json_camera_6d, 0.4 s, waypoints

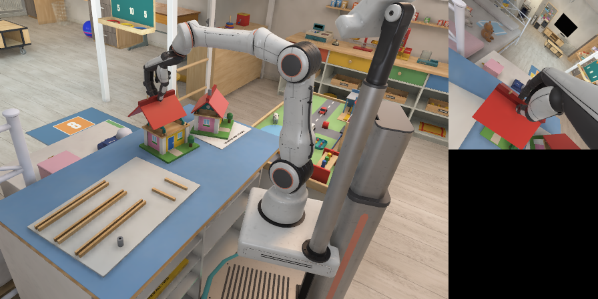R -262 -213 1301, -8 85 53, -84 -35 42, 8, tips 23 56 177, 30 87 178, 4 85 176, -14 57 94, -30 56 84. Base. Camera 819, 9 -84 -53
{"arm": {"position": [-0.262, -0.213, 1.301], "rotation": [-0.542, 0.406, -0.736, -0.837, -0.346, 0.425], "gripper": 0.008, "thumb": [0.023, 0.056, 0.177], "index": [0.030, 0.087, 0.178], "middle": [0.004, 0.085, 0.176], "ring": [-0.014, 0.057, 0.094], "little": [-0.030, 0.056, 0.084]}, "base": [0.000, 0.000, 0.000]}

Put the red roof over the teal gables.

{"arm": {"position": [-0.241, -0.230, 1.372], "rotation": [-0.566, 0.398, -0.722, -0.820, -0.360, 0.445], "gripper": 0.000, "thumb": [0.023, 0.079, 0.168], "index": [0.030, 0.076, 0.175], "middle": [0.005, 0.075, 0.171], "ring": [-0.014, 0.057, 0.094], "little": [-0.030, 0.056, 0.085]}, "base": [0.000, 0.000, 0.000]}
